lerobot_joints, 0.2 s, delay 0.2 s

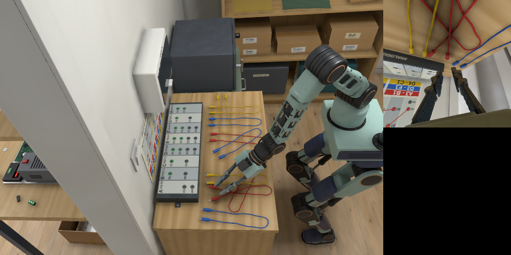R joints -40 38 -10 127 7 -32 166, 541 269 849, 69 27 -67, -55 80 -25, 28. Torso joints 328. Base. Camera 506 942 2005, 12 -65 -75, -99 -7 -10
{"j1.pos": -40.3, "j2.pos": 38.5, "j3.pos": -10.0, "j4.pos": 127.1, "j5.pos": 7.4, "j6.pos": -32.4, "j7.pos": 166.3, "grip.pos": 20, "t1.pos": 328.0, "forward.pos": 0.0, "left.pos": 0.0, "turn_left.pos": 0.0}

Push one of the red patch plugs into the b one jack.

{"j1.pos": -24.2, "j2.pos": 47.1, "j3.pos": 7.3, "j4.pos": 126.5, "j5.pos": 12.5, "j6.pos": -49.2, "j7.pos": 170.6, "grip.pos": 20, "t1.pos": 327.6, "forward.pos": -0.1, "left.pos": -0.2, "turn_left.pos": 0.0}
